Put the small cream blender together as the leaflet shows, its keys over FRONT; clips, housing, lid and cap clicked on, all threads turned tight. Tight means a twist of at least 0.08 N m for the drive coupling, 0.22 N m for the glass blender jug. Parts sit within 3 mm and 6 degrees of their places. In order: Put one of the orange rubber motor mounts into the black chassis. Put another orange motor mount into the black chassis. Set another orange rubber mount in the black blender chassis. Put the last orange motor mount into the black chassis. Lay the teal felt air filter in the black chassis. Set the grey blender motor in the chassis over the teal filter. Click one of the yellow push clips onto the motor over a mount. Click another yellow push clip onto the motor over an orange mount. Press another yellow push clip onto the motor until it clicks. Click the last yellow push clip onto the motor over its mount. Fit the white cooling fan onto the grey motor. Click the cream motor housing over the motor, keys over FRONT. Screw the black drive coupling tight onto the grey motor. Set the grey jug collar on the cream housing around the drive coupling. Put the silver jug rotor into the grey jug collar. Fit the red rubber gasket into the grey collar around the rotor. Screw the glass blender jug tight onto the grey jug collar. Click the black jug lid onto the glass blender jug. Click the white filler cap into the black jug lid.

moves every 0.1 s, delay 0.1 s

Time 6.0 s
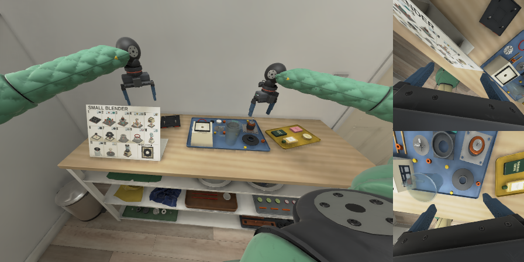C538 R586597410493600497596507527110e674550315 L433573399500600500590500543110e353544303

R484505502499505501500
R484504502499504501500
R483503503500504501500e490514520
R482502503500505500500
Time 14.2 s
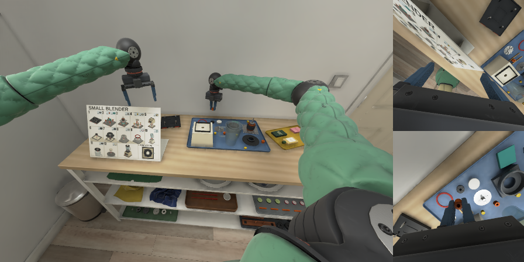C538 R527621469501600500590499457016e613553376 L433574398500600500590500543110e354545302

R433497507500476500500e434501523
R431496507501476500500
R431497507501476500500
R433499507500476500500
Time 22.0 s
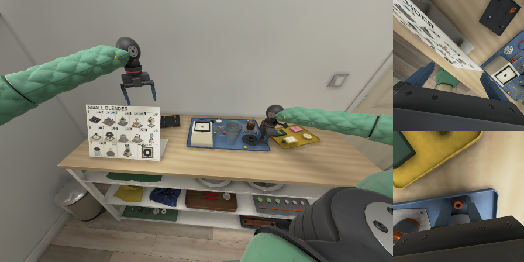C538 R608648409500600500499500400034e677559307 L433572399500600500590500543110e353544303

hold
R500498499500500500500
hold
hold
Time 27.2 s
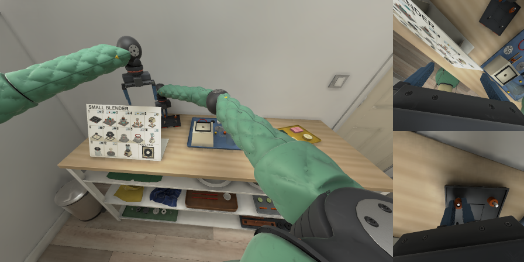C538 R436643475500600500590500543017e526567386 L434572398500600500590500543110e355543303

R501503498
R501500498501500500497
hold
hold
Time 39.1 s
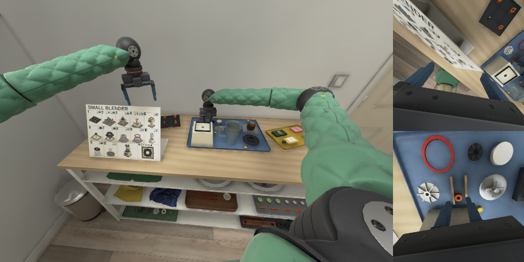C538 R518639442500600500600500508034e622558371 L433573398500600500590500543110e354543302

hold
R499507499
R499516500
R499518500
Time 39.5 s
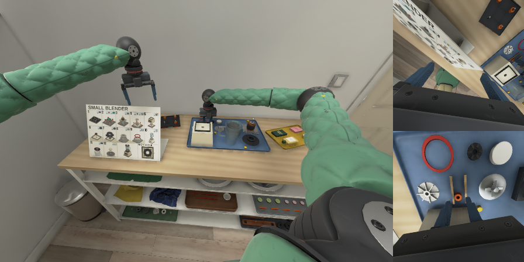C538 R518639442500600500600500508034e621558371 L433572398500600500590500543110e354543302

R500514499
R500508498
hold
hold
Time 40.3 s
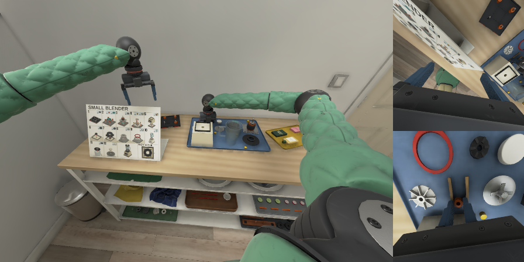C538 R518646442500600500600500508019e621561372 L433573398500600500590500543110e354543302

hold
hold
R499486499501500500497
R498471499
R492455500500500500500e491485506
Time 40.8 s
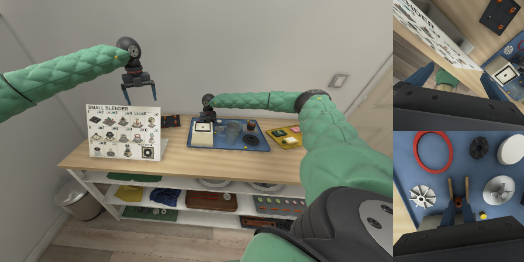C538 R518645442500600500600500508017e621561371 L433573398500600500590500543110e354543302

R483447501
R467448504500499500500
R452459506
R442477507500498499500
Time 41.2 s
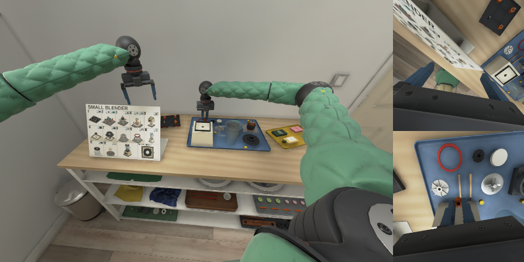C538 R511624444500600500600500509017e617553374 L433572398500600500590500543110e354543302

R437490508500498499500
R435497509500498500500e434501524
R436500509500498500500e432503521
R437500508501498500500e431505518 Le505505505
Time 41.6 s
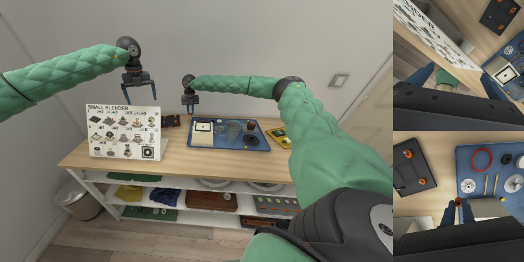C538 R486619447500600500599500511017e595551383 L434572398500600500590500543110e355543302

R435501507501498501500e428507515
R435500508501498501500
R437501509501498500500
R444511507501498500500
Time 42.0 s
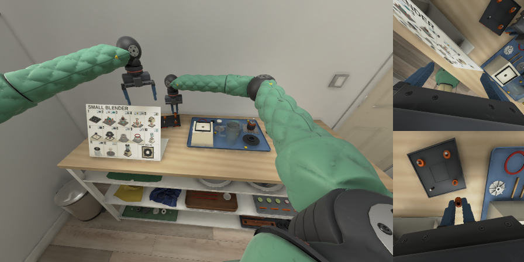C538 R458620451500600500599500514017e569551388 L434572398500600500590500543110e355543302

R453522505
R474529503500499500500
R492527501
R501517500
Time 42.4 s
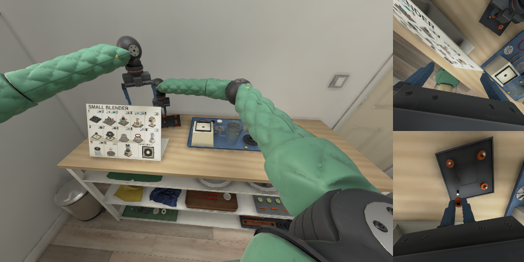C538 R440628454501600499599499516017e549556389 L434572398500600500590500543110e356543302

R502505498
hold
hold
R499502499
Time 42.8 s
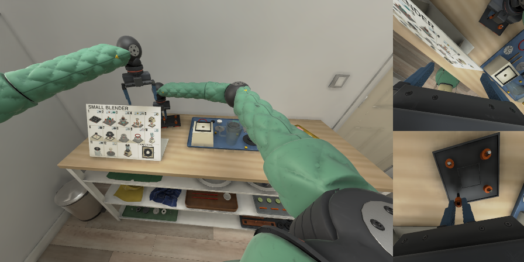C538 R439633454500600500599500517017e548559389 L434572398500600500590500543110e355543302

R499507499
R500509498
R500509498
R500512498
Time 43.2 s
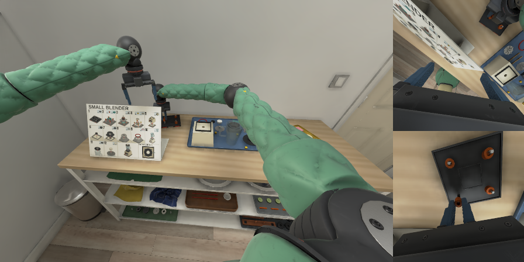C538 R439636454500600500599500517017e548560389 L434572398500600500590500543110e356543302

R500516498
R500515498
R500510499
R500504499
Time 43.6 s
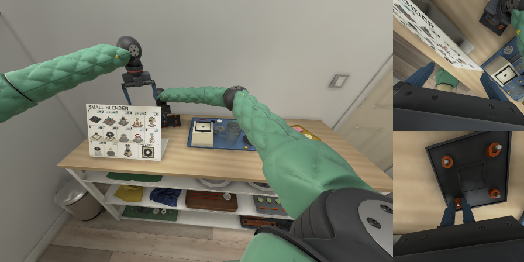C538 R439642454500600500599500517016e547564389 L434572398500600500590500543110e355543302

hold
hold
hold
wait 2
R499498499501500500510
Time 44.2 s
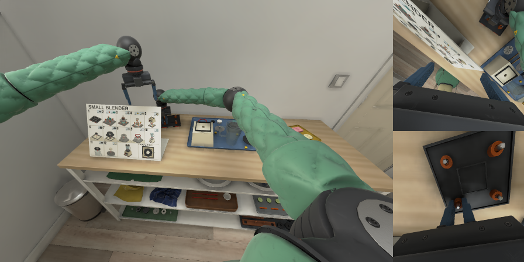C538 R440644454500600500599500517018e547564389 L434572398500600500590500543110e355543302

R499498499501500500508
R500498498500500500500
R500498498
hold
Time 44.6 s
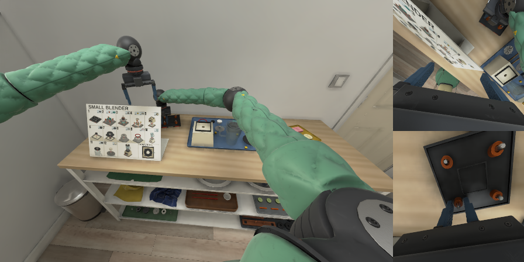C538 R439644454500600500599500517026e547564389 L434572398500600500590500543110e355543302

hold
R500486499
R502471499
R510455499500501500500
R520448499500502500538
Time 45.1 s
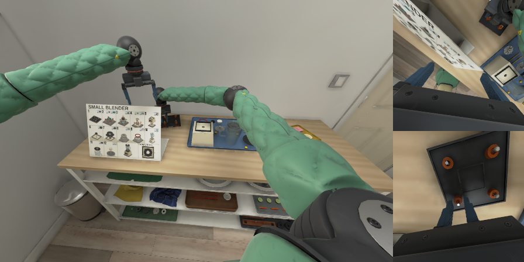C538 R440639454500600500599500517026e548562389 L434572398500600500590500543110e356543302

R537455500500503500500e525481500 Le504504504
R551470501500504500500
R562484504500505500500
R565496503500506500500
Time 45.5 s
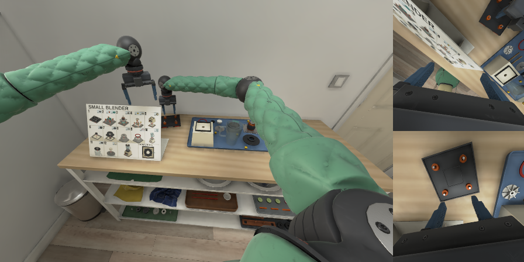C538 R454621455500600501599500513064e563552389 L434572398500600500590500543110e356543303

R566501503500506500500
R565502503499506500500
R563501502499505499500e537504491
R565501502500505499500e537503490
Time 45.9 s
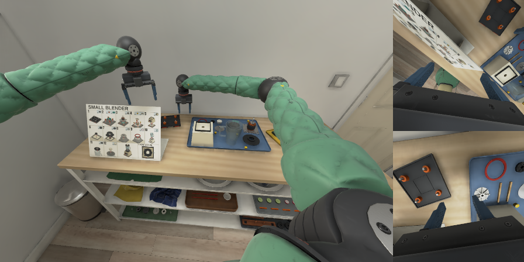C538 R481621457499600500600501504064e586553385 L434572398500600500590500543110e355543302

R565501502500506500500e537504488
R565502502500506500500e537507486
R564502503500505500500e533505486
R564501503500505500500
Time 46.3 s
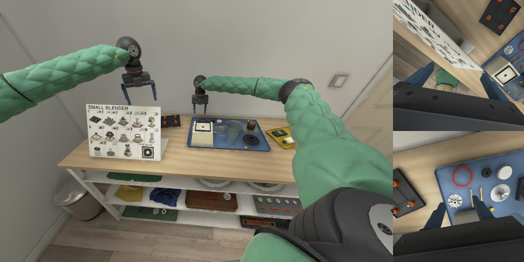C538 R509623459500600500600500496064e607553378 L434572398500600500590500543110e354543302

R563502503500506500500
R565501503500506499500
R564501502500505499500
R565501502500505500500
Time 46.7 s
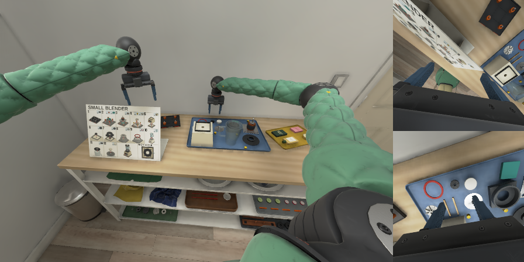C538 R536625461500600500599500488064e624554369 L433573398500600500590500543110e354543302

R565502503500506500500e522503483
R562504503500506500500e518501486
R554513502500505500500e514506491
R544523501500504499500
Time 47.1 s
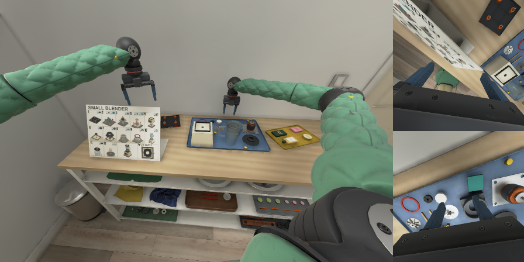C538 R563627463499600500598501480064e638554360 L433573398500600500590500543110e353543302

R524527500
R509526500
R499515499
hold
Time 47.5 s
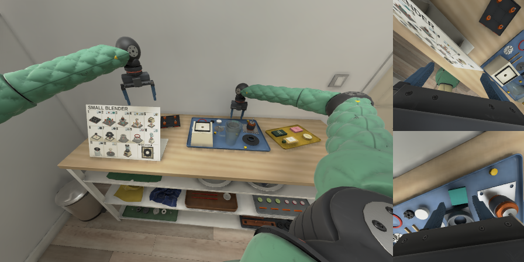C538 R575638464500600500597500476064e641558357 L433573398500600500590500543110e353543302

hold
hold
hold
R500498499
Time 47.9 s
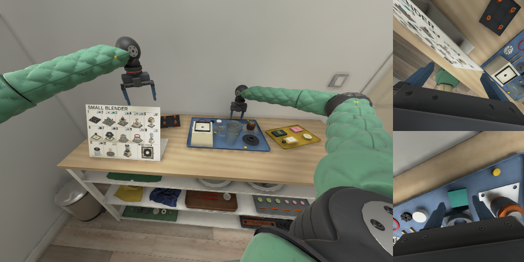C538 R575639464500600500597500476064e641558357 L433572398500600500590500543110e353543302

R499503498
R499512497500501500500
R499517497
R499517498
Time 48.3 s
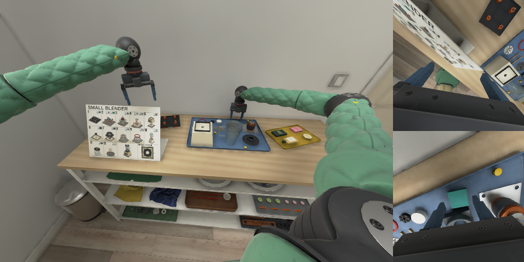C538 R575642463500600500597500476064e641559357 L433573398500600500590500543110e353543302

R500511498
R500504498
hold
hold
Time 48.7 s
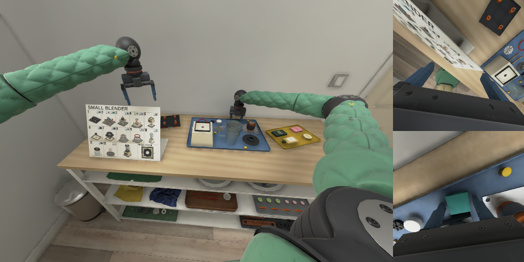C538 R575648463500600500597500475064e640561357 L433573398500600500590500543110e353543302

R500497498500501500482
R500498499
hold
hold
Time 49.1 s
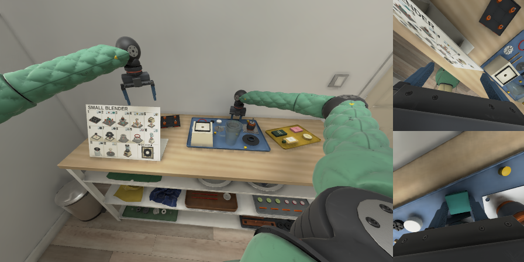C538 R575648463500600500597500475048e641561357 L433572398500600500590500543110e353543302

hold
hold
R499485498
R496470498
R485455499501498500500e491489508
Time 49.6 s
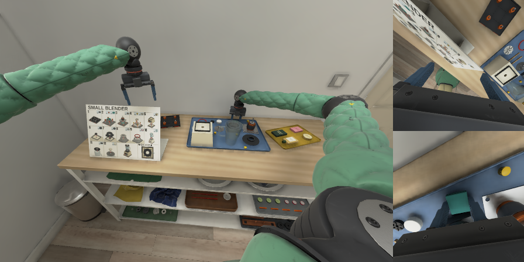C538 R575646463500600500597500475046e641561357 L433573398500600500590500543110e353543302

R471451499500497500500e484486514
R454461500500496500500
R440475501500494500500
R432487501500493500500
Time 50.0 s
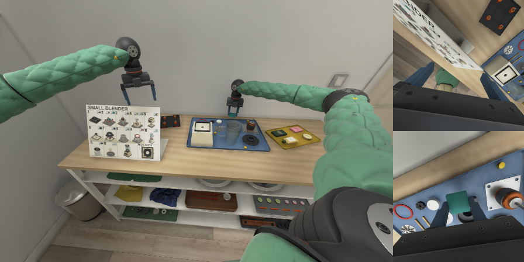C538 R564629464500600500598500478046e637555360 L433572398500600500590500543110e353543302

R432490501500493500500
R431490501500494500500e450500531
R433489500500494500500e449498529
R433489500500494500500e447498527
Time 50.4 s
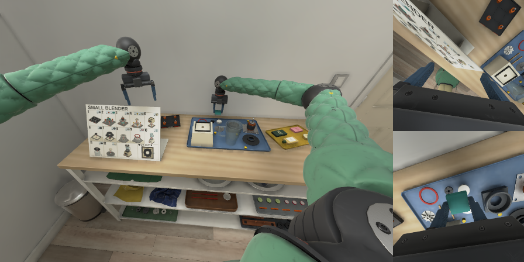C538 R535624464500600500599500488046e622554370 L433573398500600500590500543110e354543302

R433490500500493500500e444500526
R433491500500493500500e442502524
R431490501500494500500e437501523
R432490502500494500500
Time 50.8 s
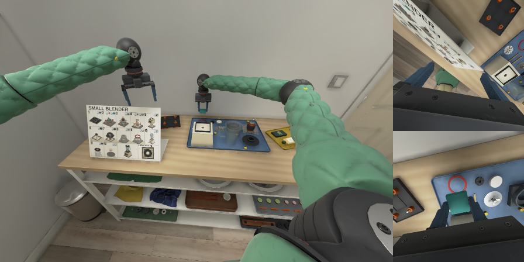C538 R507622465500600500600500498046e602553380 L433573398500600500590500543110e354544302

R433490501501493500500
R434490500501493501500
R433491500501494501500
R433493500500494500500
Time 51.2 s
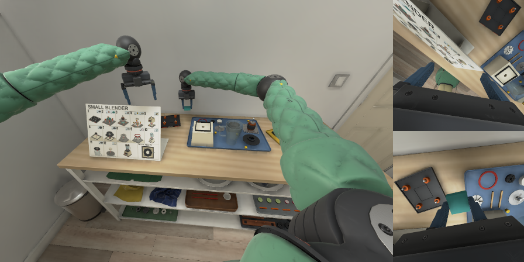C538 R479617466500600500600500507046e579551386 L434572398500600500590500543110e355543302

R433499500500494500500
R445518500501495500500
R463537500501496500500e447524500
R483541500e463524499
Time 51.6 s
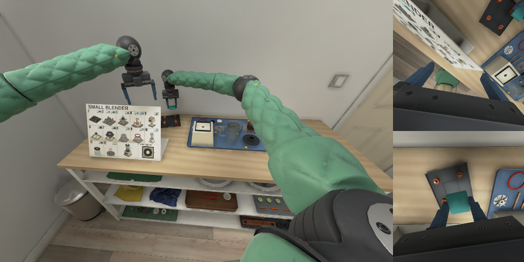C538 R452619466500600500599500516046e555553389 L434572398500600500590500543110e355543302

R495532499e475521499
R501518498e483517499
R501505498
hold
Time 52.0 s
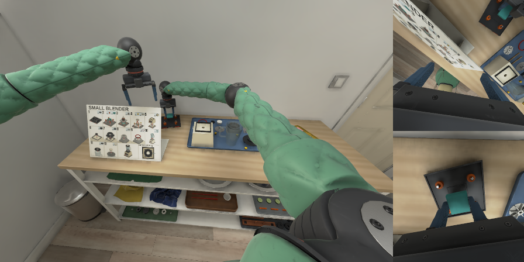C538 R448635466500600500598500517046e549560389 L434573398500600500590500543110e355543302

hold
hold
hold
hold
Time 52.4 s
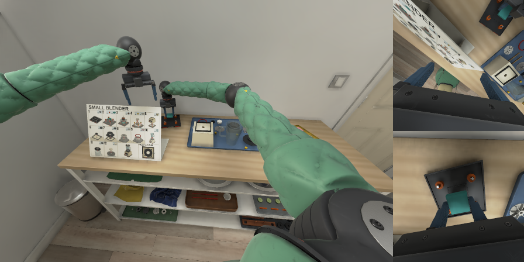C538 R448634467500600500598500517046e549559389 L434573398500600500590500543110e355543302

R500502498
R500507498
R499509498
R499509498
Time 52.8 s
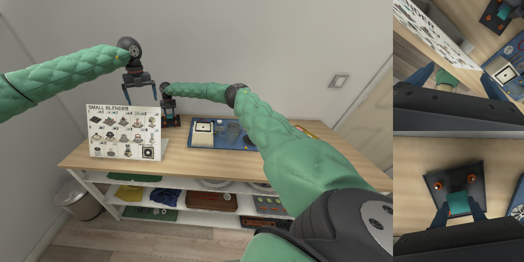C538 R448637467500600500598500517046e548560389 L434573398500600500590500543110e355543302

R500513498
R501517499
R500515499
R499510499
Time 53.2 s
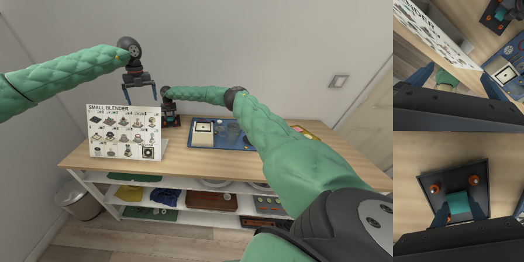C538 R448643467500600500599500517046e548564389 L434573398500600500590500543110e355543302

R500505498
hold
hold
R500499498
R500499498500500500512
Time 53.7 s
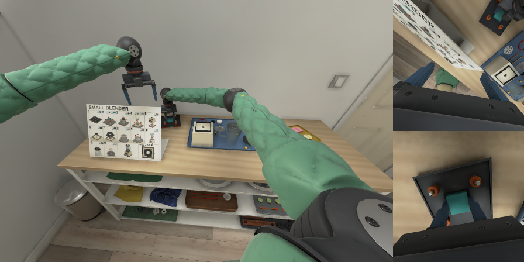C538 R448645467500600500598500517046e547565389 L434573398500600500590500543110e355543302

hold
hold
hold
R500497498
R500486498
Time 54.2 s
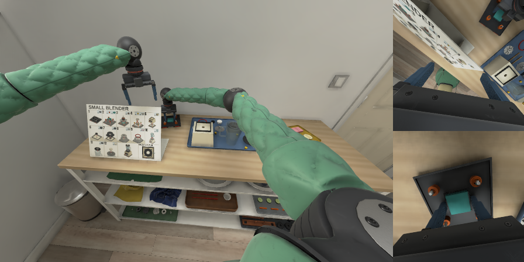C538 R448645467500600500598500517058e547565389 L434573398500600500590500543110e355543302

R502471498
R508453498500501500500
R517444496500502500516
R532446493500502500500
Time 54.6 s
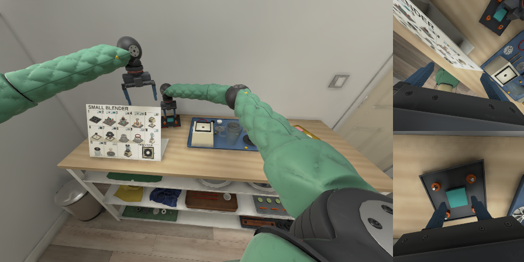C538 R449635466500600500599500517058e551560389 L434573398500600500590500543110e355543302

R546456491500503500500
R557471491500504500500
R563483490499504500500
R565491490499505500500e548498492
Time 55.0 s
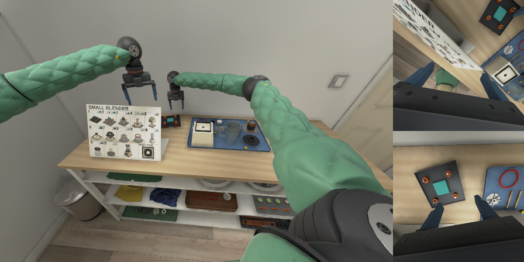C538 R467617464500600501599500513074e571551388 L434573398500600500590500543110e355543302

R564494489500505500500
R564494488500504499500
R566495488499504499500
R565494489499505500500
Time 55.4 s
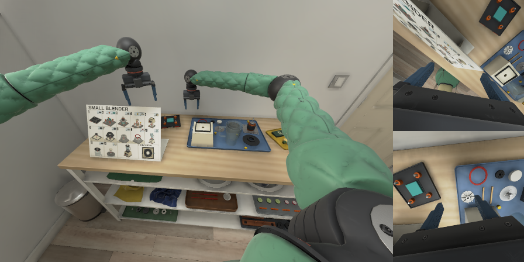C538 R494615460500600501600500506074e596550382 L434573398500600500590500543110e354543302

R567494489500505500500
R566494489500504500500e542500479
R564494489500504500500
R565494488499505499500
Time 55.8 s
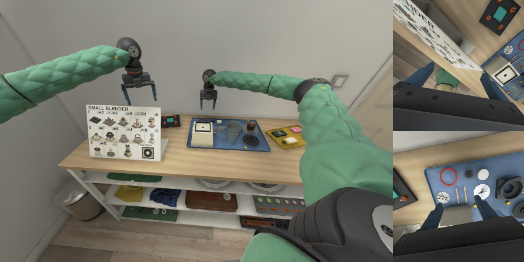C538 R522613456499600501600501500074e619549372 L434573398500600500590500543110e354543302

R565493488499505499500
R565494489500504500500
R565494489500504500500
R565494489500504500500
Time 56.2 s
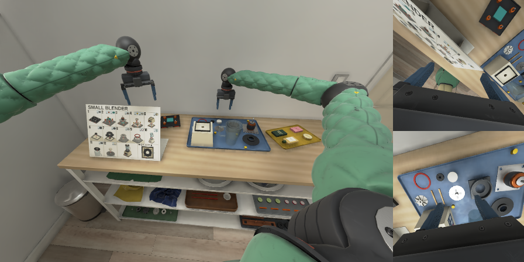C538 R550611452500600500600500493074e638550359 L433572398500600500590500543110e354543302

R564494489500504500500e528502473
R565494489500505499500e526500473
R564495489500505499500
R558501489500504500500
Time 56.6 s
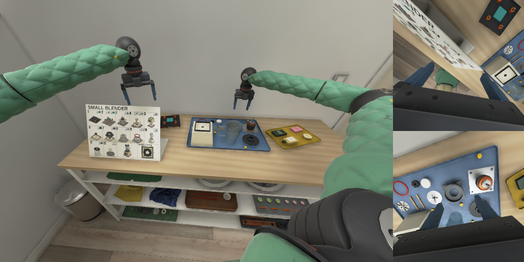C538 R578609448500600501599500486074e654551344 L433572398500600500590500543110e353543302

R553509490499504500500
R533518494
R511523498
R499515499
